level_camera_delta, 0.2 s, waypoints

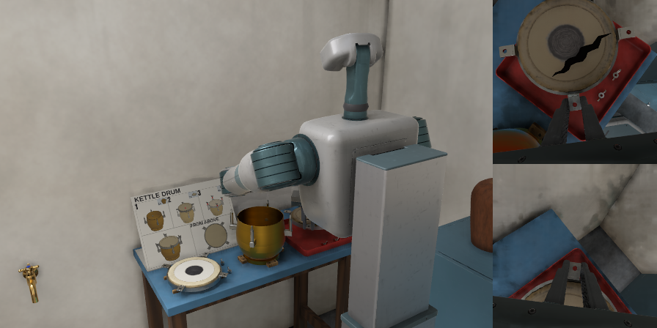R 311 857 1893, 12 91 40, 96 0 -30, 22. L 239 856 1661, 7 97 23, 96 0 -30, 22. Base. Camera 950, -1 33 95, 100 3 0

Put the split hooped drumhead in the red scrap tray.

R499499499500501500478 L500499500501499500489 B500500500
